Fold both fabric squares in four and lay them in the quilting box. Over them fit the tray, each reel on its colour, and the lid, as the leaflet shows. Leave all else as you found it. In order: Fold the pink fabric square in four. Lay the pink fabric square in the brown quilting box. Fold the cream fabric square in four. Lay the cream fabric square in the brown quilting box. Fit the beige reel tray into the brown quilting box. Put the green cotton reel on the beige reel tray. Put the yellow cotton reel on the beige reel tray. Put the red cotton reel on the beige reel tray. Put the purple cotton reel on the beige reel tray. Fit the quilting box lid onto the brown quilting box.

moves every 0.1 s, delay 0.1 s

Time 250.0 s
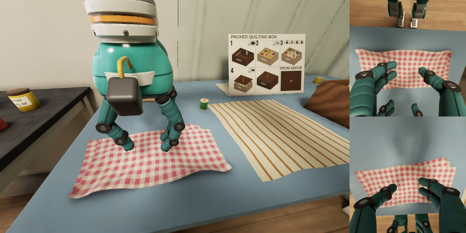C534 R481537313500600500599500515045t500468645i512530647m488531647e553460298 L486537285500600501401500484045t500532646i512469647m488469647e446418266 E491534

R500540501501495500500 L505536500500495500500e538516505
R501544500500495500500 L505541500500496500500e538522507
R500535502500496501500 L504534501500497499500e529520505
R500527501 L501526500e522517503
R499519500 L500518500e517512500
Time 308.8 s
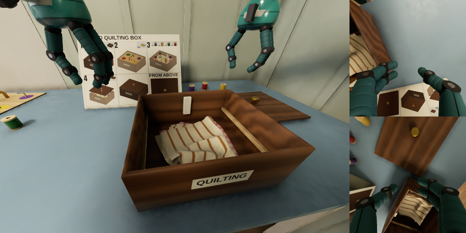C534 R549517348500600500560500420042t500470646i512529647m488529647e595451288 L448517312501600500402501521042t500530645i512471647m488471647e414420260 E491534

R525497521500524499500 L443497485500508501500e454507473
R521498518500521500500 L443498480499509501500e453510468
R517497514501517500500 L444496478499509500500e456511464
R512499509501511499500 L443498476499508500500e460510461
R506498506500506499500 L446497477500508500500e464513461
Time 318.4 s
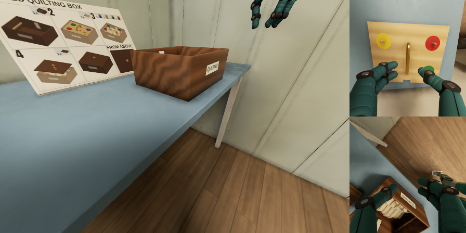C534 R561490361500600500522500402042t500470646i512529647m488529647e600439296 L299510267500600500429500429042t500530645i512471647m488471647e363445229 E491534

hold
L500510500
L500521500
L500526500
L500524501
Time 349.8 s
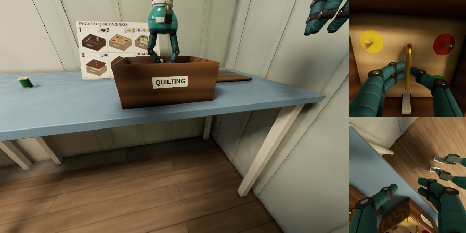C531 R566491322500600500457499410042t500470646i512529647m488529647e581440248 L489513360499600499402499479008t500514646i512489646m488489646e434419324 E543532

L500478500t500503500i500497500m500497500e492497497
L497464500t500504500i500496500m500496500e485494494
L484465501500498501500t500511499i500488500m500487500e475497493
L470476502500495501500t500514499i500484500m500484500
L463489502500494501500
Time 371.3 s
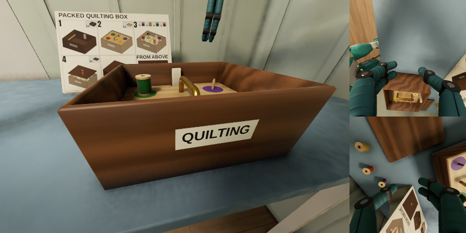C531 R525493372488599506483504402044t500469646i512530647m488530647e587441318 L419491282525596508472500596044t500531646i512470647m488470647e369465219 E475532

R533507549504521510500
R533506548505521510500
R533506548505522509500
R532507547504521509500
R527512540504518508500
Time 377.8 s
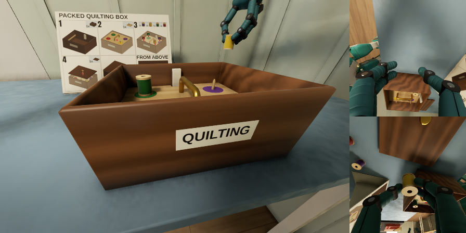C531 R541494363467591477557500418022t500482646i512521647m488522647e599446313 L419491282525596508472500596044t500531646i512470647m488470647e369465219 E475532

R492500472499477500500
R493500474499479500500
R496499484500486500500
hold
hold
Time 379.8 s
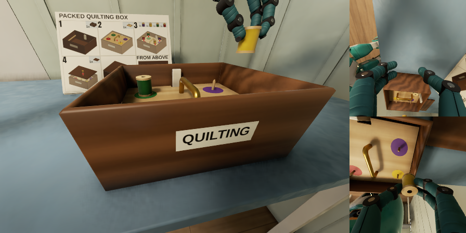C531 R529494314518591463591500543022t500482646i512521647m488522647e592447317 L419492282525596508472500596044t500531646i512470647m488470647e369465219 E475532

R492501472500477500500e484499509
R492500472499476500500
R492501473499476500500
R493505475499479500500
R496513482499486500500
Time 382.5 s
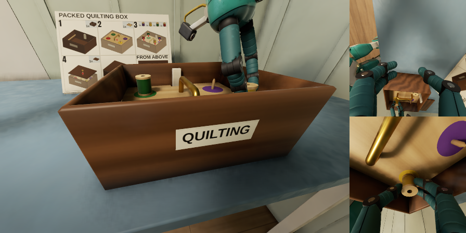C531 R524514296532592479556499583022t500482646i512520647m488522647e579455324 L419491282525596508472500596044t500531646i512470647m488470647e369465219 E475532

R499499500t500501500i500499500m500498500
Rt500501500m500499500
R500498500t500500499i500501500m500501500
R500495500t500499500i500501500m500501500
R500479500t500498499i500503499m500502499
R500464503t500497500i500504500m500503500
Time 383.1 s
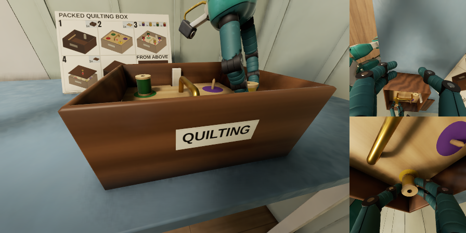C531 R524513296532592479556499583025t500480646i512522647m488523648e579455324 L419491282525596508472500596044t500531646i512470647m488470647e369465219 E475532

R500463513502502501500t500489499i500509499m500509499
R501472525504505502500t500490500i500507500m500507500
R503485542507508504500m500504500
R503495554509510506500m500501500
R503499559510510507500e516497492
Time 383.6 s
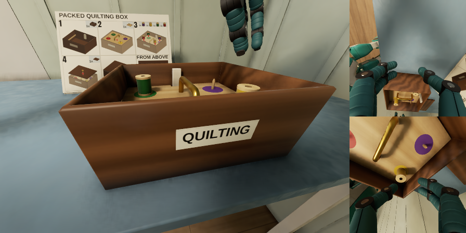C531 R524498307527595483562497579043t500470645i512530647m488530647e584447321 L419491282525596508472500596044t500531646i512470647m488470647e369465219 E475532

R503500560511510507500e512496493
R503500561511511506500
R503501561511511506500
R502501561511510507500
R502501561512510507500
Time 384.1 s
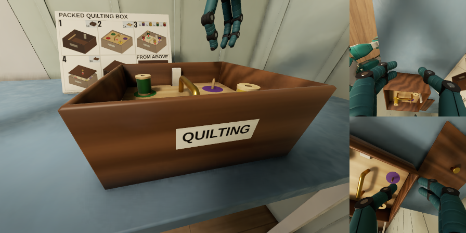C531 R525498339513599496577492564044t500469646i512530647m488530647e589447319 L419491282525596508472500596044t500531646i512470647m488470647e369465219 E475532

R502501560512511507500
R502501560511511507500
R502501561511511507500
R502501561512510506500e488504506
R501501561512510506500e484503507
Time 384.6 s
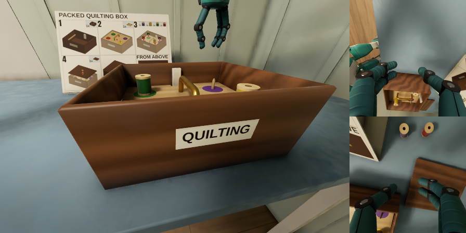C531 R526498369502599512588493547044t500469646i512530647m488530647e586450321 L419491282525596508472500596044t500531646i512470647m488470647e369465219 E475532

R501501561512511507500
R501502561512511507500
R501504559511510506500
R501507551510509506500
R500514540508507505500
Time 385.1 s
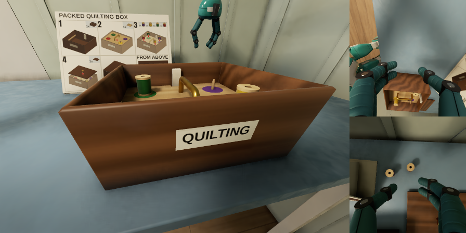C531 R527498405494594532597497526044t500469646i512530647m488530647e574453325 L419491282525596508472500596044t500531646i512470647m488470647e369465219 E475532

R500525524505504502500
R499532510
R499531502502500500500
R499525500
R500517500
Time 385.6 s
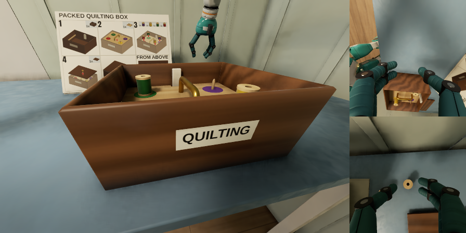C531 R527510416492591540598500519044t500469646i512530647m488530647e568460327 L419491282525596508472500596044t500531646i512470647m488470647e369465219 E475532

R499510500
hold
hold
hold
R500511500
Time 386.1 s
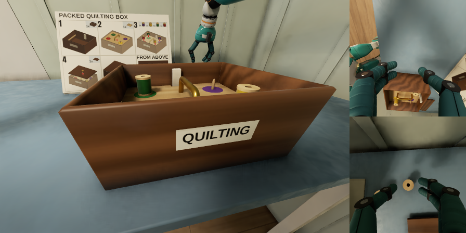C531 R527515416492591540598500519044t500469646i512530647m488530647e568462327 L419491282525596508472500596044t500531646i512470647m488470647e369465219 E475532

R499521500
R499526500
R499524500
R499522500
R499519500
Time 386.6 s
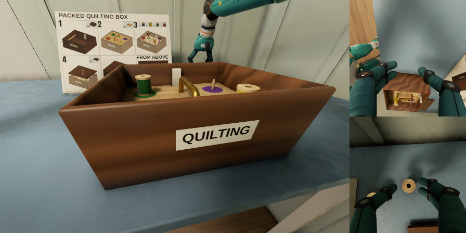C531 R526525416492591540598500519044t500469646i512530647m488530647e568467327 L419491282525596508472500596044t500531646i512470647m488470647e369465219 E475532

R499513500
R500508500
hold
R500502500
hold
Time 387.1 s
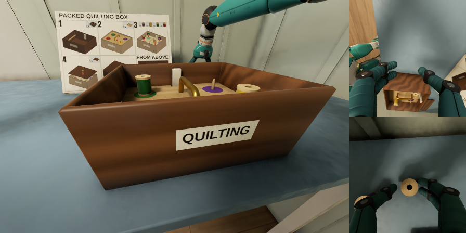C531 R526531416492591540598500519044t500469646i512530647m488530647e567470327 L419491282525596508472500596044t500531646i512470647m488470647e369465219 E475532

hold
Rt500510500i500491500m500491500
Rt500511500m500490500
Rt500511500i500491500
Rt500507500m500495500
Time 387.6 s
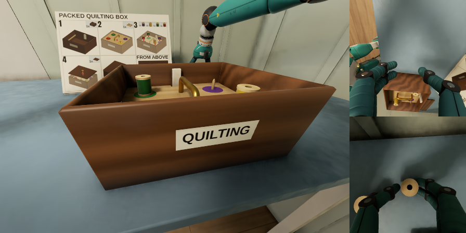C531 R526532416492591540598500519029t500477646i512523647m488523647e567470327 L419491282525596508472500596044t500531646i512470647m488470647e369465219 E475532

Rt500506499i500497499m500496499
Rt500509499i500495499m500494498
Rt500511498i500492498m500492497
Rt500513497i500490498m500490497
Rt500514495i500488497m500488496
Rt500515494i500487496m500487496
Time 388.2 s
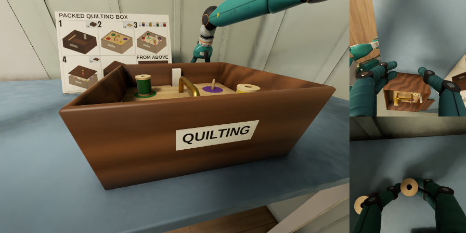C531 R526531416492591540598500519024t500481647i512522647m488522647e567470327 L419491282525596508472500596044t500531646i512470647m488470647e369465219 E475532

Rt500516493
hold
R500496500
R500477500
R500457501
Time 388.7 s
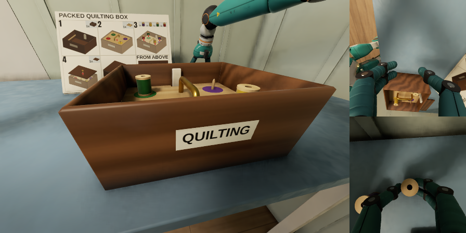C531 R526530416492591540598500519023t500482646i512522647m488522647e567470327 L419491282525596508472500596044t500531646i512470647m488470647e369465219 E475532

R500447500
R500447499
R499448499
R498451497t500501500i500497499m500497500
R496463487499494500500t500501499i500495498m500496499
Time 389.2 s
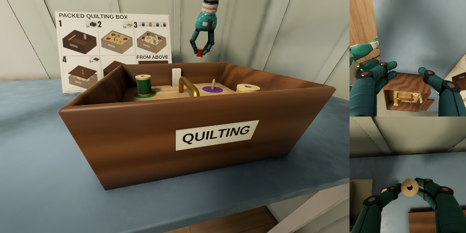C531 R526502416492591540598500519023t500482646i512522647m488522647e568458327 L419491282525596508472500596044t500531646i512470647m488470647e369465219 E475532

R492476476500487500500t500502498i500493497m500494498
R490489466500481500500t500505497i500492497m500492498
R487497460499478500500t500508497i500491497m500491498
R486500457499477500500t500512496m500491498
R485501456499477501500
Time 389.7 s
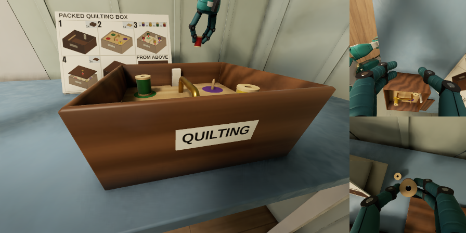C531 R521493400481591536588499547024t500479646i512520646m488519647e579453323 L419491282525596508472500596044t500531646i512470647m488470647e369465219 E475532

R486501456499476501500
R486501457499476500500
R485500457499476500500t500504500i500500501m500500499
R485501457499477500500t500507499e513494492
R485501457499477501500t500510499i500499501e511495493
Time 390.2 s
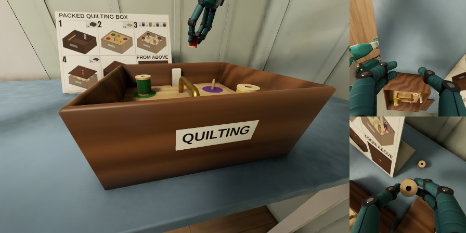C531 R513493376468591525561500580024t500479646i512521647m488521647e591452318 L419491282525596508472500596044t500531646i512470647m488470647e369465219 E475532

R485500457499476501500t500512498i500496500m500498499
R485500457499476500500t500512497i500493499m500495499
R485499458499477500500t500511496i500489497m500491499
R485501458499477500500
R485501457499477500500
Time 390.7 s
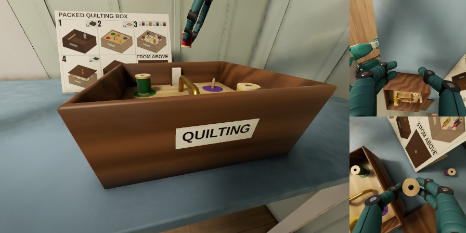C531 R506493355460591511526500597023t500484646i512524649m488523647e596450315 L419491282525596508472500596044t500531646i512470647m488470647e369465219 E475532

R485500457499477500500
R485500458499477500500
R485500458499477500500
R485500458499477500500
R485500458500477500500e486502508
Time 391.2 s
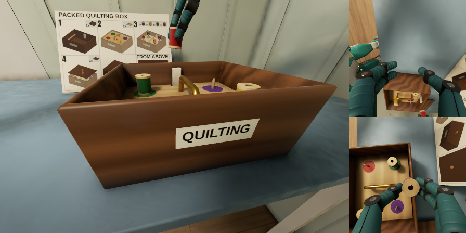C531 R497493329460591491479500598023t500483646i512523648m488523648e594451317 L419491282525596508472500596044t500531646i512470647m488470647e369465219 E475532

R485500458500477500500e483502509
R485500458499477500500e481503510
R484500457499477500500
R484500458500477500500
R484500458499477500500
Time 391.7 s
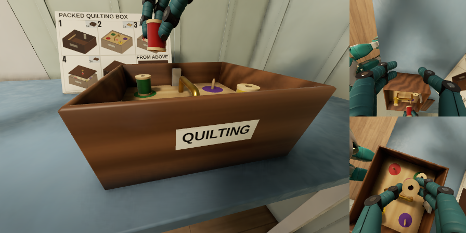C531 R489493306468591476440500580023t500483646i512523648m488523648e584453322 L419491282525596508472500596044t500531646i512470647m488470647e369465219 E475532

R486503461499477500500
R488507467500479501500
R492515477500487500500
R496521488499496500500e492509502
R498522495
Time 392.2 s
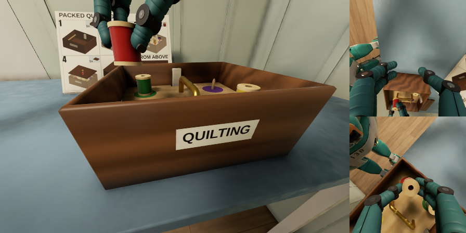C531 R484498288478591466417500556023t500483646i512523648m488523648e569458327 L419491282525596508472500596044t500531646i512470647m488470647e369465219 E475532

R500519499
R500514500
R500509500
hold
hold
